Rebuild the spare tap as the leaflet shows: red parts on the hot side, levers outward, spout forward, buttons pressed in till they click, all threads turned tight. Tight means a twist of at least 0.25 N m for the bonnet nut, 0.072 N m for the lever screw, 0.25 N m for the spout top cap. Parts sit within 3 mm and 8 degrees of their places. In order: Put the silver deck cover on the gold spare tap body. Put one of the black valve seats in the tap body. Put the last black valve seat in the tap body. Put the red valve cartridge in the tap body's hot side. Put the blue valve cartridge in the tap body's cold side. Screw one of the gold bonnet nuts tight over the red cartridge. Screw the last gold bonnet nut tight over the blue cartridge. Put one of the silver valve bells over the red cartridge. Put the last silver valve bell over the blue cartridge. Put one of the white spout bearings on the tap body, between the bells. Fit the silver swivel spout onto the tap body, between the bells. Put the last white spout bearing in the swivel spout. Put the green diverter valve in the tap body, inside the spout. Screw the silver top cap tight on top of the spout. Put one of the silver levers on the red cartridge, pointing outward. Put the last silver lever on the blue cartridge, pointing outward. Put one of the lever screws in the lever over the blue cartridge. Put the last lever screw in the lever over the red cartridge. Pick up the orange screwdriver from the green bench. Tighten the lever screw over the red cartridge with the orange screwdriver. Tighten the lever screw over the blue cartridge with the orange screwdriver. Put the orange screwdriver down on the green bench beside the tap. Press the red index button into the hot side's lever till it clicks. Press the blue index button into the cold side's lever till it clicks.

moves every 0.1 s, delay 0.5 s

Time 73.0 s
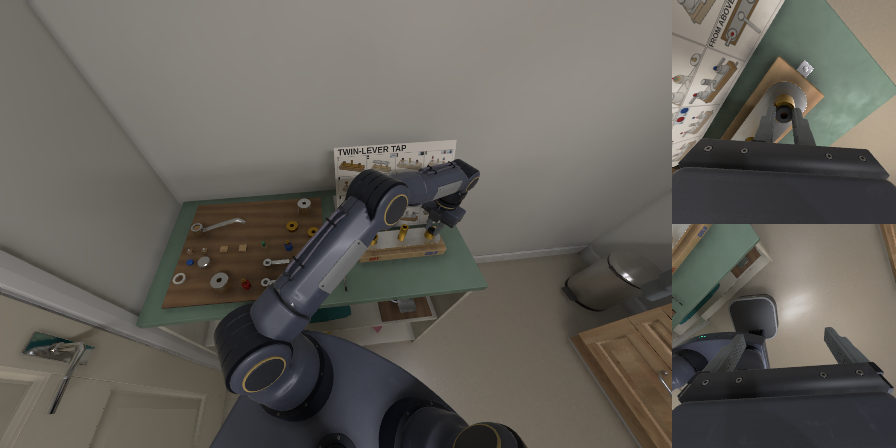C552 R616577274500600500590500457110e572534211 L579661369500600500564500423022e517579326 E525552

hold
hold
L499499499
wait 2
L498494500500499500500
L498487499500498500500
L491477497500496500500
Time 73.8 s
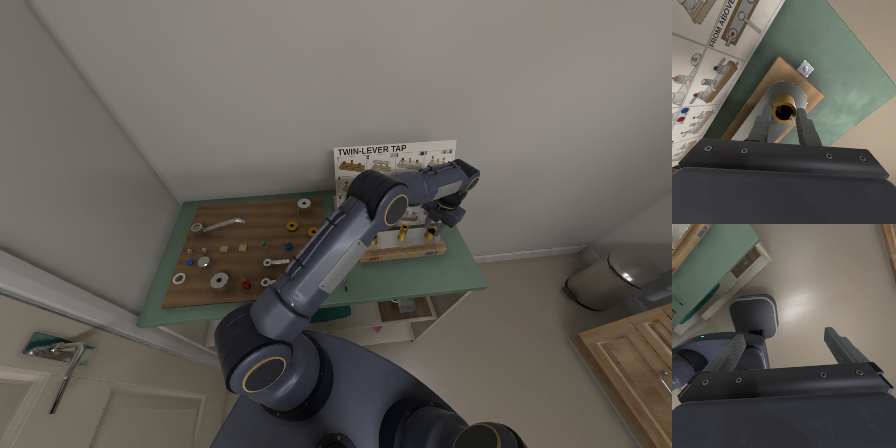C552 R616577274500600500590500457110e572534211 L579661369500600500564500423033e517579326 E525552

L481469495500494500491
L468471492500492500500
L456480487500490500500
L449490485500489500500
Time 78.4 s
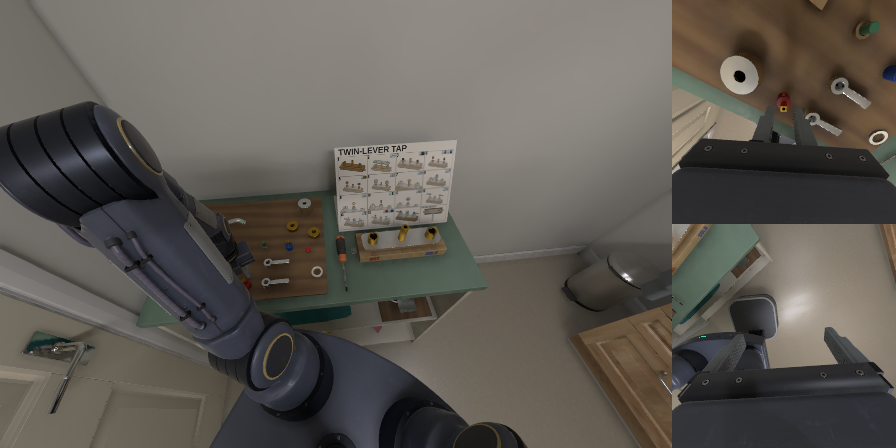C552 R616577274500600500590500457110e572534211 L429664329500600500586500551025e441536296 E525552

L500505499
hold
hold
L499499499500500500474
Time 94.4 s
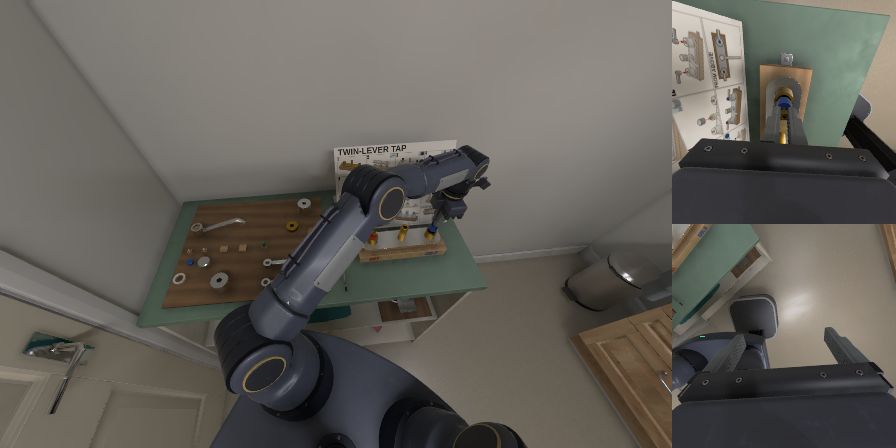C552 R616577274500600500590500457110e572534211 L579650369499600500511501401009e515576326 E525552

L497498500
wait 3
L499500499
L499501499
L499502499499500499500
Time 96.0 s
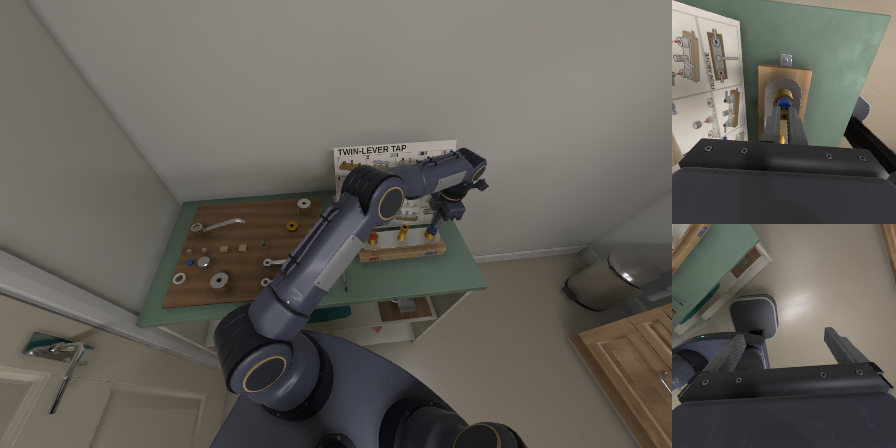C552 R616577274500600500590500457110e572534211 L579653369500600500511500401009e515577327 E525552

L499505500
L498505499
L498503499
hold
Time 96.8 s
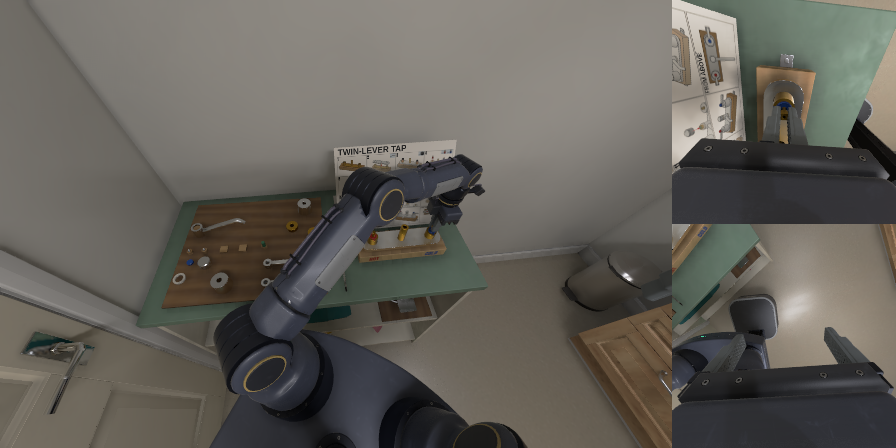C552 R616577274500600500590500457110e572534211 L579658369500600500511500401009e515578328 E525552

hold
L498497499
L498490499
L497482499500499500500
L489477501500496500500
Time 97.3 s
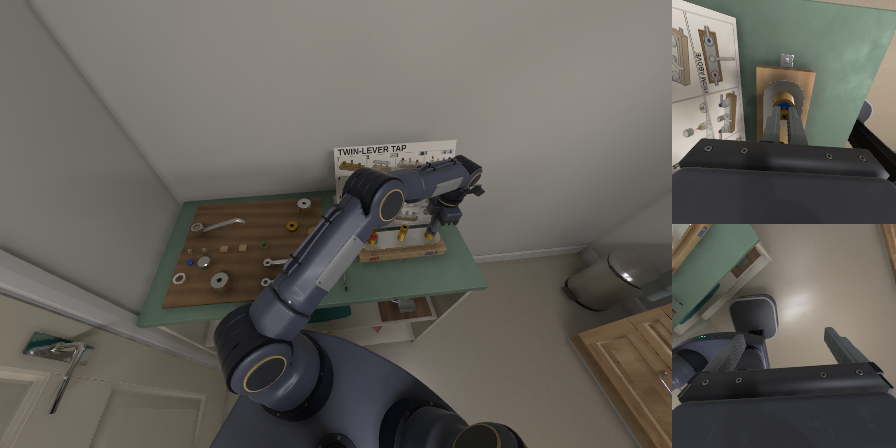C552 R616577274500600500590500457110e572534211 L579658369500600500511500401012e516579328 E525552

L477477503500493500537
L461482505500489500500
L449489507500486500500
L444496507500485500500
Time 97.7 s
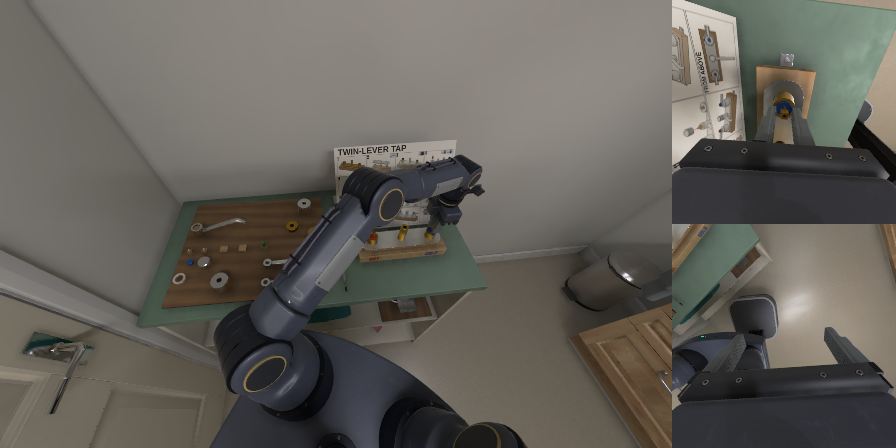C552 R616577274500600500590500457110e572534211 L579657369500600500511500401021e515578328 E525552

L444500507500484500500e468474497
L445503507500482500500
L446503507500481500500
L448503507500482500500
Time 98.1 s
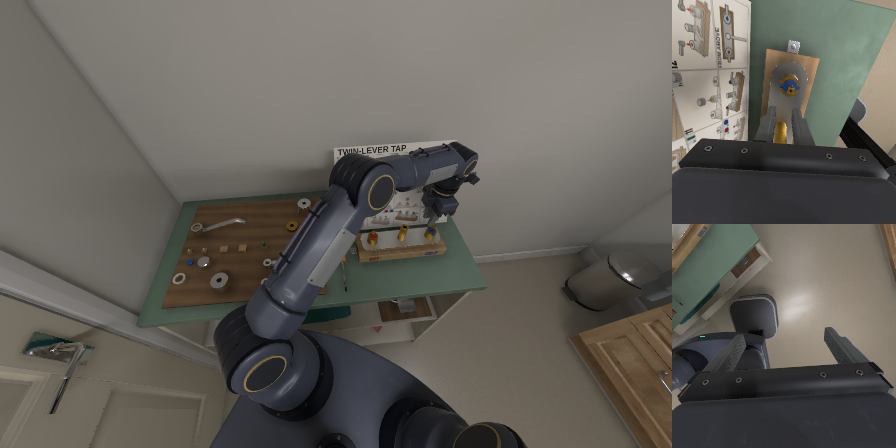C552 R616577274500600500590500457110e571534211 L573649370500600500518500402021e508568327 E525552

L449503506500482501500
L451503506499482501500
L450503507500481500500
L451503506500481500500
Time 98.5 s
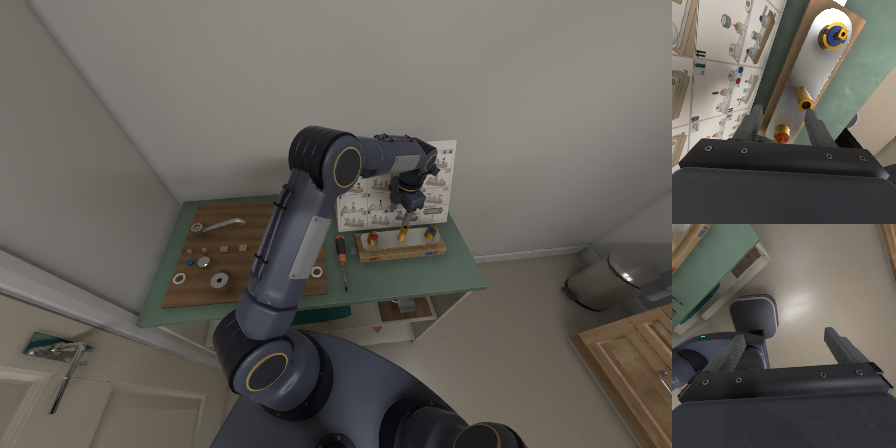C552 R616577274500600500590500457110e572534211 L547648374500600500544500410058e493556326 E525552

L452502505500482500500
L451503506500481500500
L450503507500481500500
L450503507500482500500
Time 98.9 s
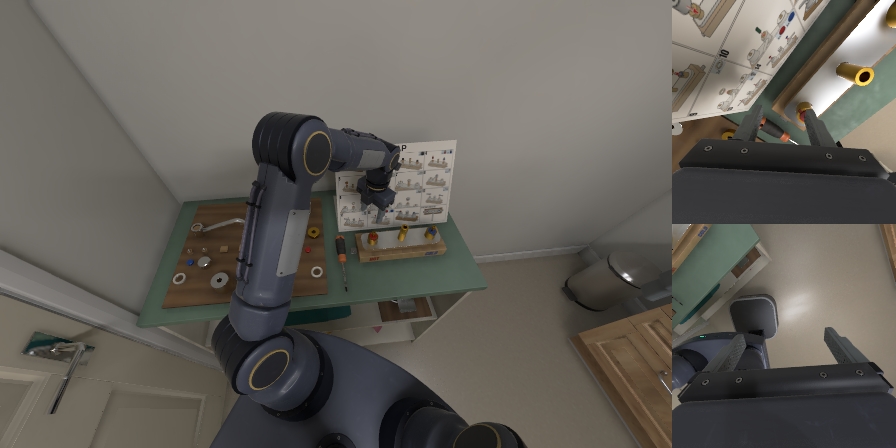C552 R616577274500600500590500457110e572534211 L525650377500600500567500426058e482551325 E525552

L448503506500482500500
L447504506500481501500
L448507507500482501500
L448512507500483500500
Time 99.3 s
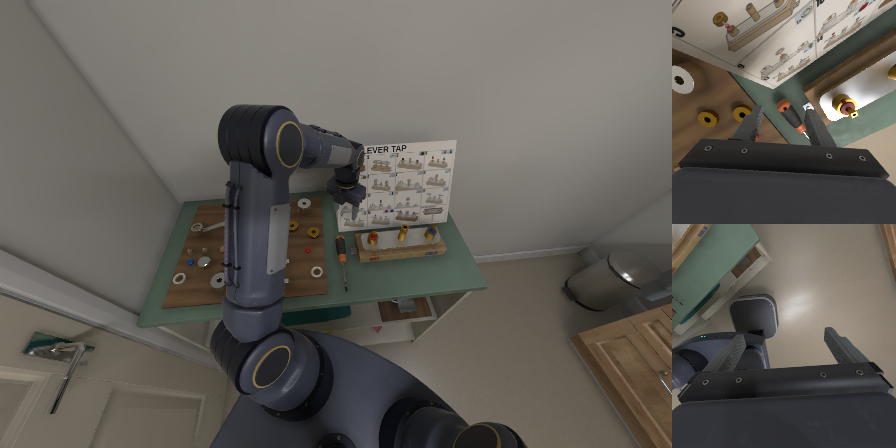C552 R616577274500600500590500457110e572534211 L507651380500600500583500445058e472548324 E525552

L451519506500485500500
L461528505500487500500
L472534503500489500500
L485530501501492500500
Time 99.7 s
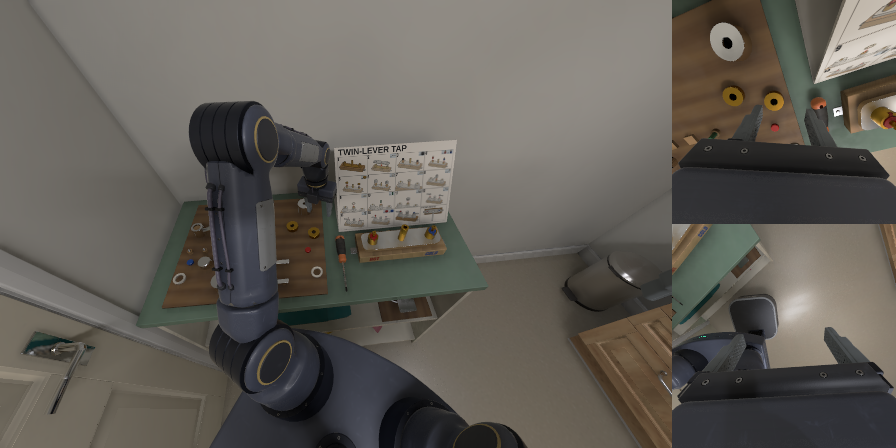C552 R616577274500600500590500457110e572534211 L485653383501600500595499470058e464547323 E525552

L494522500
L500512499
L500505499
L500501499500499500500
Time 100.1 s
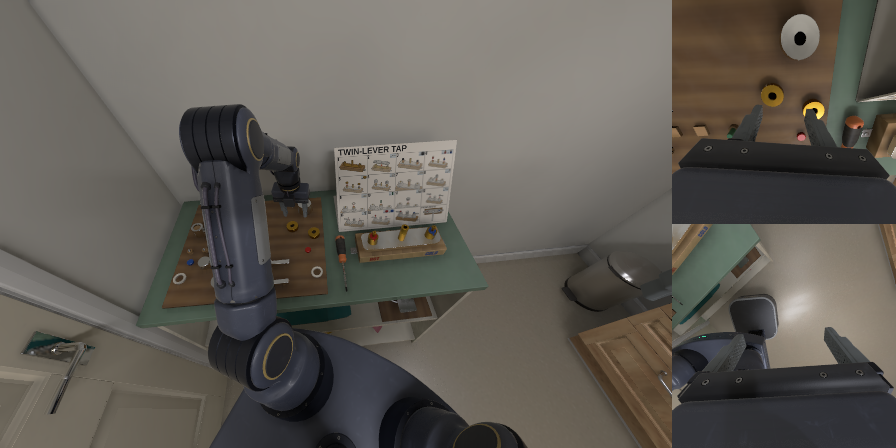C552 R616577274500600500590500457110e572534211 L462661386500600500600500496058e458550328 E525552

hold
hold
hold
hold
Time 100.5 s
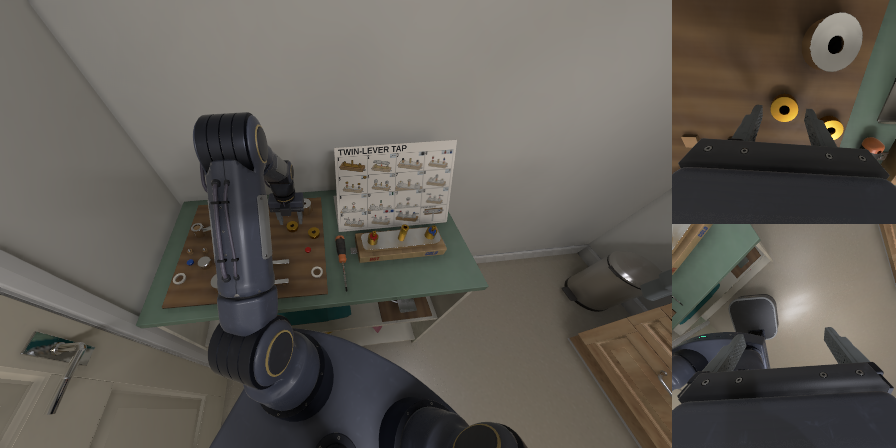C552 R616577274500600500590500457110e572534211 L458672387500600500600500503058e458555333 E525552

L500499499
L501499499
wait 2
L500500499
L500503498
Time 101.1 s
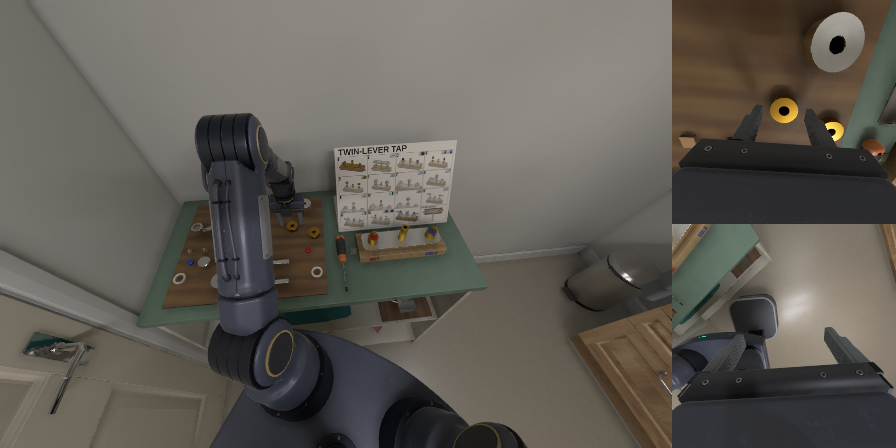C552 R616577274500600500590500457110e572534211 L458672387500600500600500504058e458556334 E525552

L500506498
L499510498
L499512498500500501500
L499510498
L500507499
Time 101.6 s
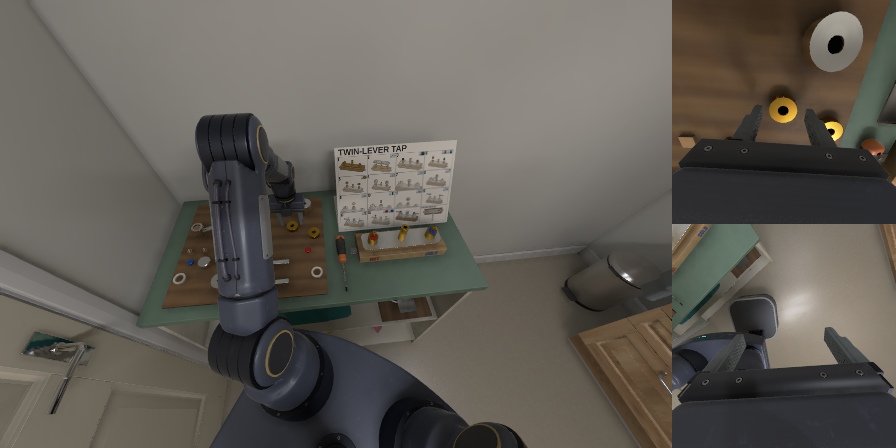C552 R616577274500600500590500457110e572534211 L459672387500600500600500504058e458556334 E525552

L500503499
hold
L500500499500500500460
L500500499500501500460
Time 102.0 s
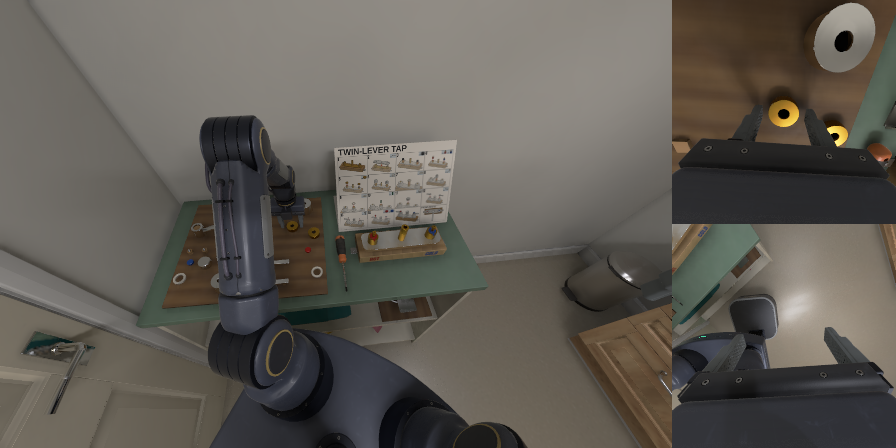C552 R616577274500600500590500457110e572534211 L459676386500600500600500504058e459558335 E525552

L500499499500500500460
hold
hold
L499499499500500500460
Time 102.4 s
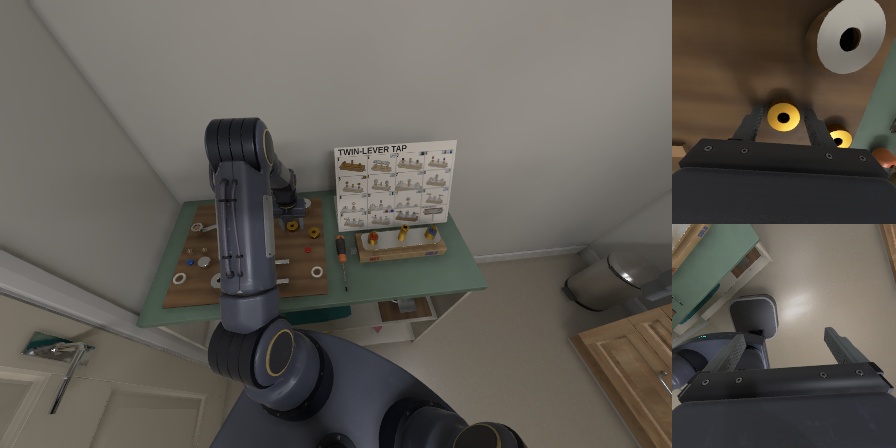C552 R616577274500600500590500457110e572534211 L459678386499600500600501504058e459559336 E525552

L499499499500501500490
L499499500500500500490
L500499500500500500490
hold
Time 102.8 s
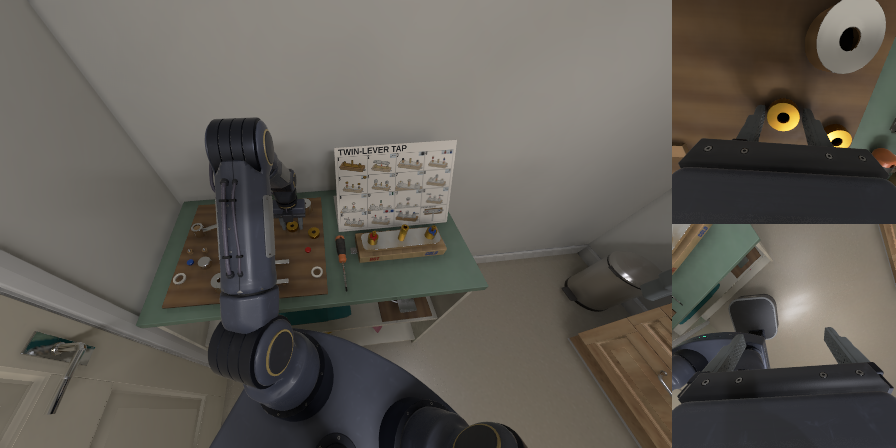C552 R616577274500600500590500457110e572534211 L459678386499600500600501504044e459559337 E525552

hold
hold
hold
hold
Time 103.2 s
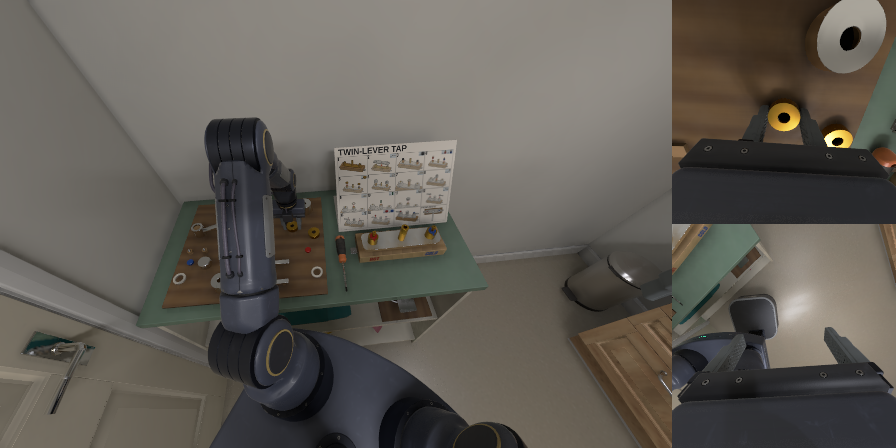C552 R616577274500600500590500457110e572534211 L458678386499600500600501504042e459559337 E525552

L501491498501497500500
L505483497500493499500
L518474493500485499500
L531470489500477500500
L541472486500471500500
L543479486500469500500
L543484486500468500500
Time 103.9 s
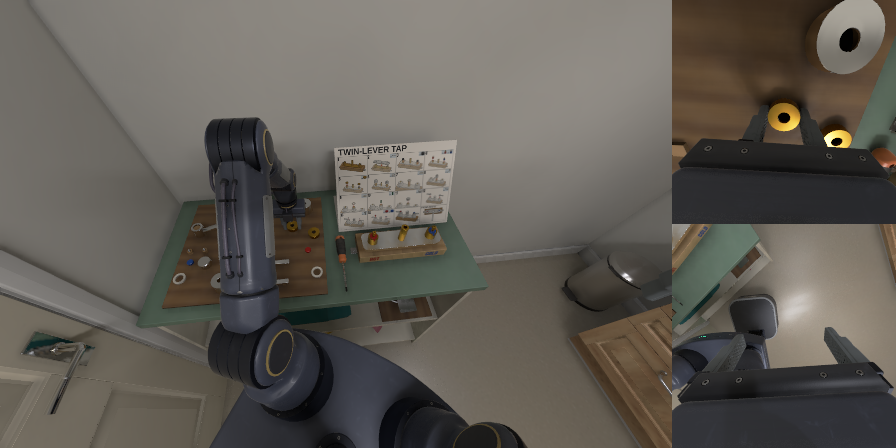C552 R616577274500600500590500457110e572534211 L459677386499600500600501505042e459558336 E525552

L541486486499468500500
L539488487500468499500
L539488487500467499500
L538488487500468500500
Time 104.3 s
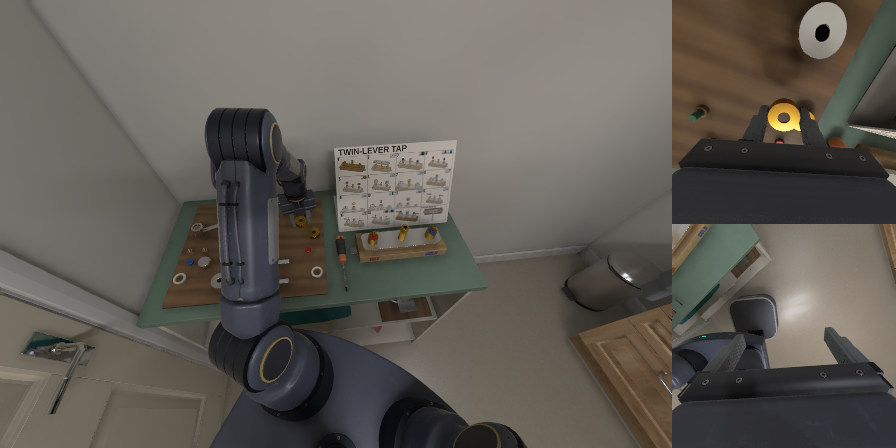C552 R616577274500600500590500457110e572534211 L470666382500600500593500536042e467551328 E525552

L540488487500468500500
L541488486500467500500
L542487486500467499500e534502478
L545487485500468499500e534504476
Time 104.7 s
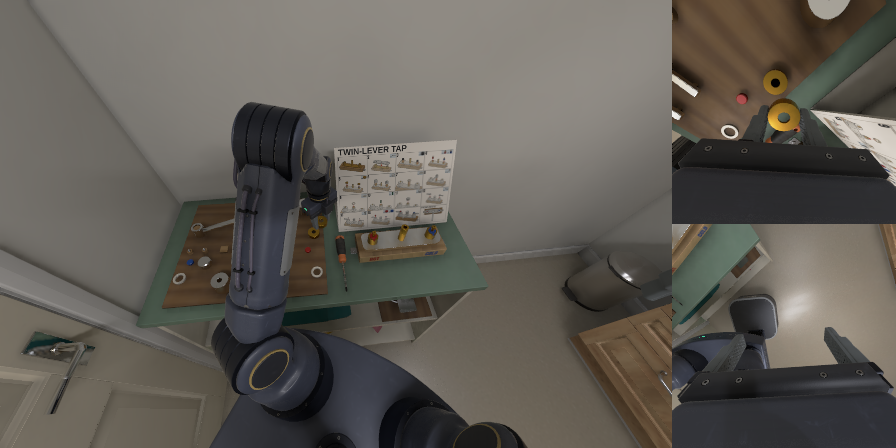C552 R616577274500600500590500457110e572534211 L486660377500600500570500571042e479547321 E525552

L547489485500469500500e532506477
L540494487500476500500e527507482
L532499489500482500500e522508488
L518506493500489500500
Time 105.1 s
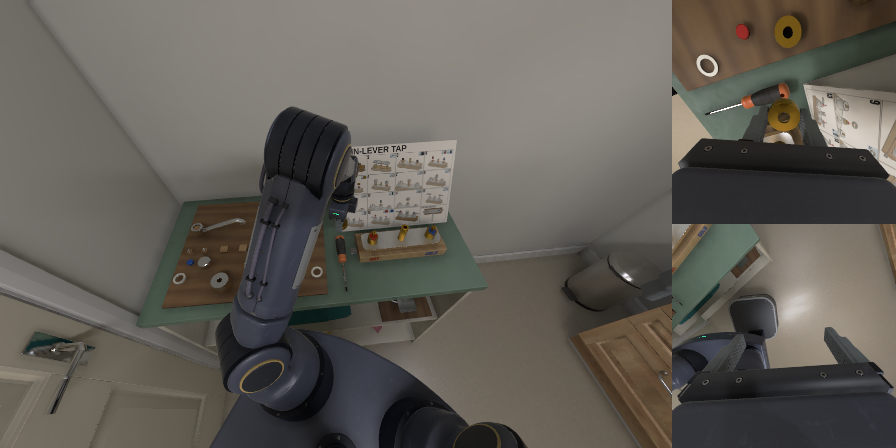C552 R616577274500600500590500457110e572534211 L506655371500600500524500597042e492546313 E525552

L507510497
L500509499500499499500
hold
L499501500
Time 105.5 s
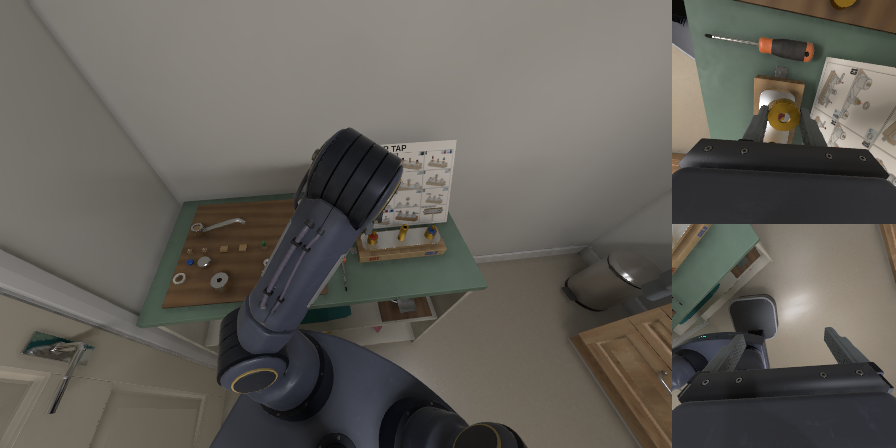C552 R616577274500600500590500457110e572534211 L523651366500600500484500599042e505548303 E525552

hold
hold
hold
L498499499
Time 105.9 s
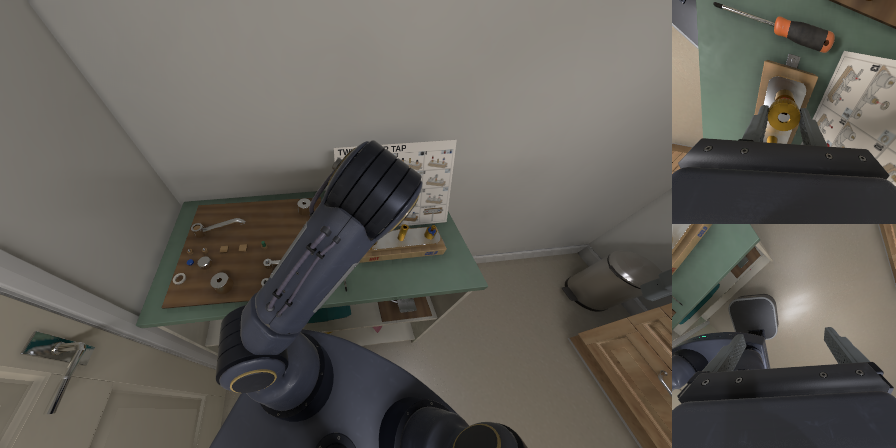C552 R616577274500600500590500457110e572534211 L530654364500600500471500596042e509551303 E525552

hold
L499500500
L499501500
L499503500
L498504500
L498505499
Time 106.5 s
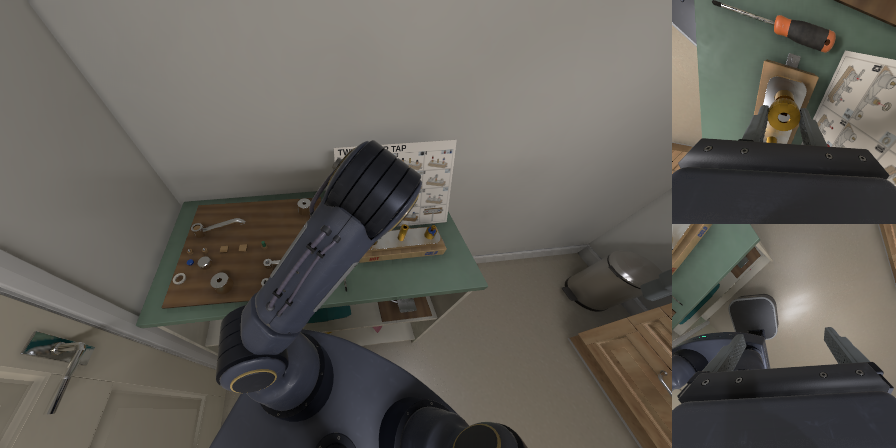C552 R616577274500600500590500457110e572534211 L530655364501600500471500596042e509551303 E525552

L499505499
L499505499
L499505500
L499505500
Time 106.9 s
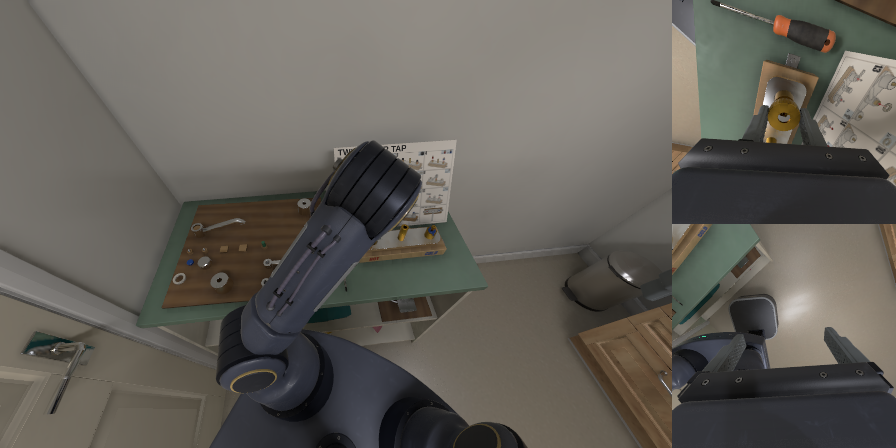C552 R616577274500600500590500457110e572534211 L530656364501600500471500596042e510551303 E525552

L499505500
L499505499
L499504499
L499502499
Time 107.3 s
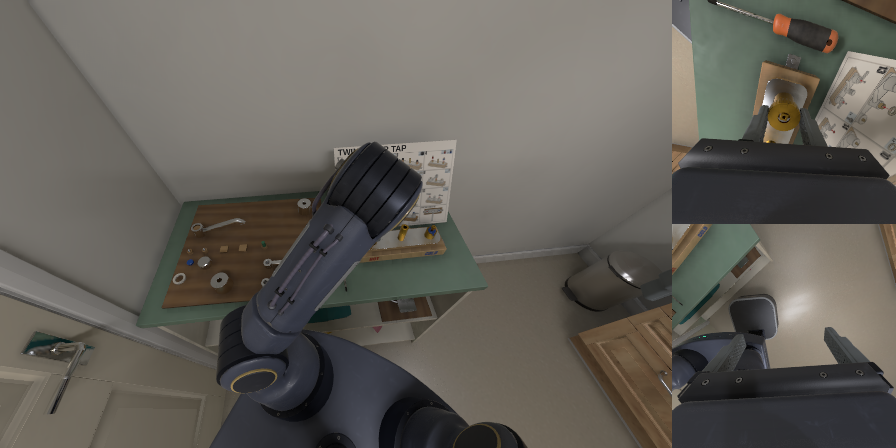C552 R616577274500600500590500457110e572534211 L530658364501600500471500596042e510552304 E525552

hold
hold
L499500499500522500500
L499501499500544500500
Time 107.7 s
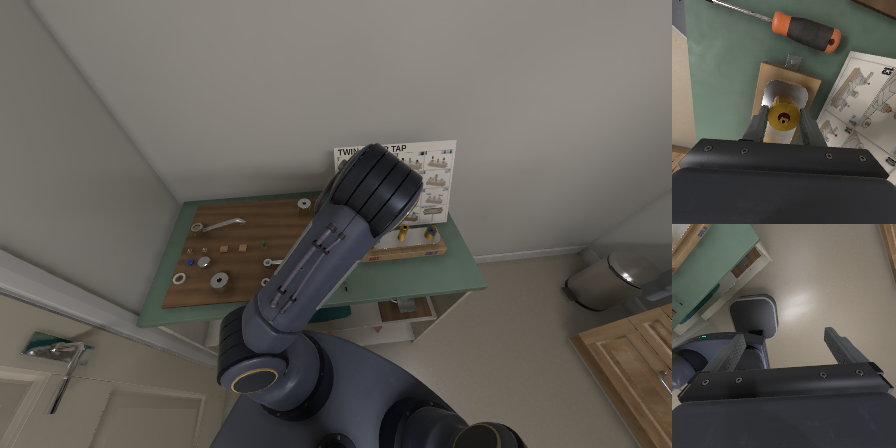C552 R616577274500600500590500457110e572534211 L530661364500600500471500596042e511553305 E525552

L498501499500554500500
L498501499501554500500
L499501499501554500500
L499501500501555500500
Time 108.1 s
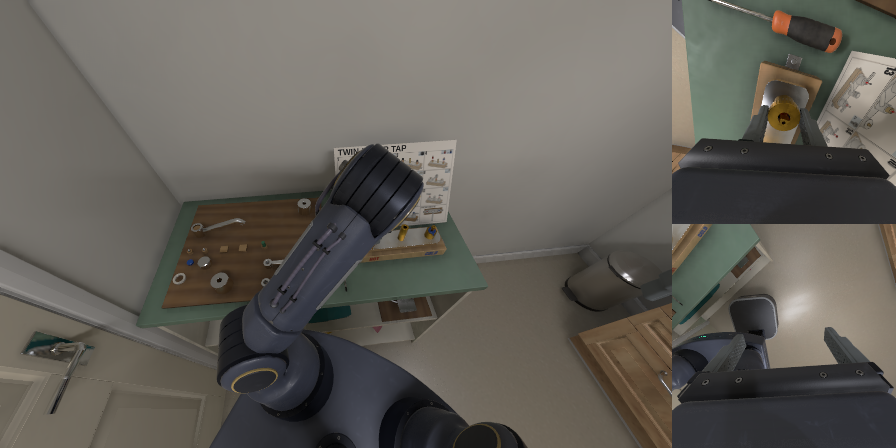C552 R616577274500600500590500457110e572534211 L530661364501600500471500596042e511553305 E525552

L499501500500555500500
L499501500500554500500
L499501500501553500500
L499501500500554500500
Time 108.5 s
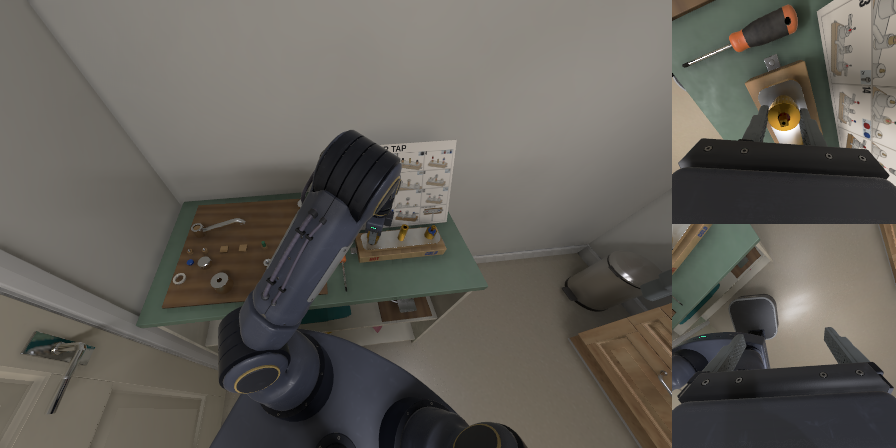C552 R616577274500600500590500457110e572534211 L530662364500600500540500592042e504551310 E525552

L499501500500553500500
L499501500500553500500
L499501500500554500500
L499501500500554500500
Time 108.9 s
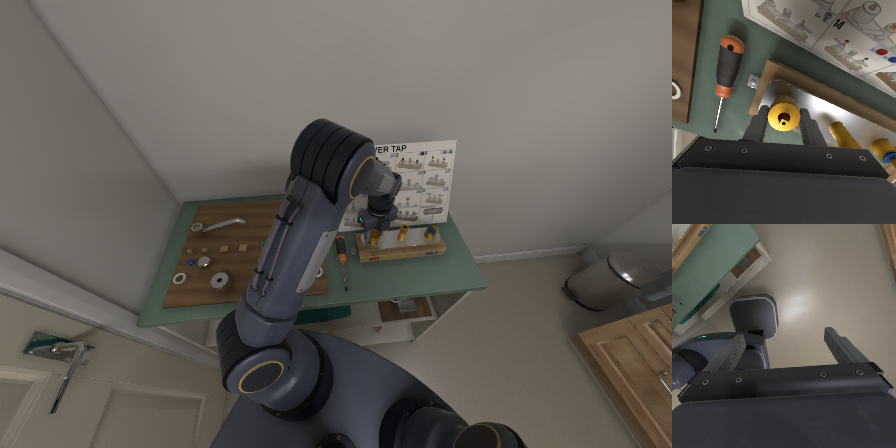C552 R616577274500600500590500457110e572534211 L530662364500600500594500535042e497550316 E525552

L499501500500553500500
L499501500501554500500
L499501500501554500500
L499501499500554500500
